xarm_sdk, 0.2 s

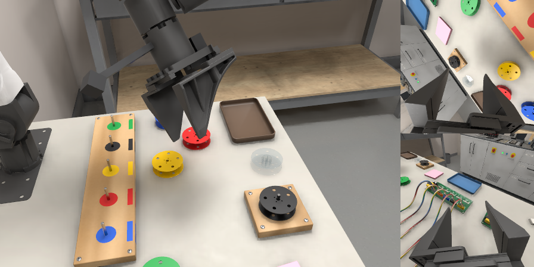R 281 -351 118, 81 48 -35, 58 -77 29, 75. L 352 175 119, 38 -43 -82, -42 71 -57, 75. Camera 323 -210 413, 10 78 -61, 99 -16 -3
right.set_servo_cartesian([280.8, -350.7, 117.8, 140.9, -63.1, 73.0])
right.set_gripper_position(850)
left.set_servo_cartesian([351.9, 175.3, 119.4, -145.3, 5.2, -146.0])
left.set_gripper_position(850)

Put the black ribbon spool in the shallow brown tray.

left.set_servo_cartesian([372.8, 157.7, 116.6, -150.9, 13.3, -158.6])
